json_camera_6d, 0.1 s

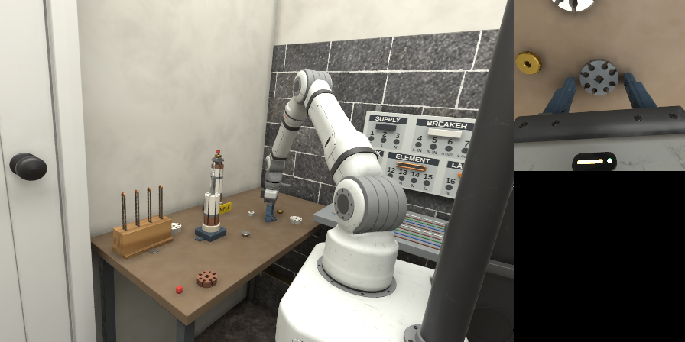R 53 189 1139, -9 97 22, -19 20 -96, 68. Base. Camera 450, 9 -97 -23
{"arm": {"position": [0.053, 0.189, 1.139], "rotation": [0.978, 0.124, -0.170, -0.192, 0.199, -0.961], "gripper": 0.068}, "base": [0.000, 0.000, 0.000]}

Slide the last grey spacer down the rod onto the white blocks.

{"arm": {"position": [0.053, 0.189, 1.139], "rotation": [0.978, 0.125, -0.169, -0.193, 0.207, -0.959], "gripper": 0.043}, "base": [0.000, 0.000, 0.000]}
